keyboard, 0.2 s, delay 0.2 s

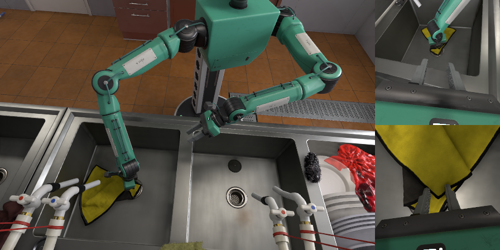R -276 1070 334, -24 97 -9, -34 0 94, 30. L 38 727 436, -78 58 -24, -8 28 96, 40. Camera 1089, 3 83 56, 100 -4 0

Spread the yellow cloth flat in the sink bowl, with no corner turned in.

R> w1 l1 x15
